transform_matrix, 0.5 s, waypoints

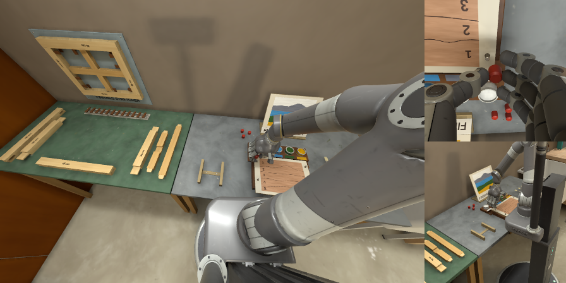R 410 -85 103, 12 7 -99, 10 99 8, 17, tips 0 -21 176, 30 15 177, 0 20 178, -30 14 177. Base. Camera 12 158 777, 58 1 -81, 2 -100 0
matrix: -0.988 0.095 0.118 0.410 0.104 0.992 0.070 -0.085 -0.111 0.082 -0.990 0.103; gripper: 0.017; thumb: 0.000 -0.021 0.176; index: 0.030 0.015 0.177; middle: 0.000 0.020 0.178; ring: -0.030 0.014 0.177
base: 0.000 0.000 0.000

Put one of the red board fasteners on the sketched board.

matrix: -0.989 0.096 0.110 0.399 0.104 0.992 0.069 -0.094 -0.103 0.080 -0.992 0.090; gripper: 0.002; thumb: 0.000 -0.016 0.174; index: 0.030 0.014 0.177; middle: 0.000 0.012 0.176; ring: -0.030 0.013 0.177
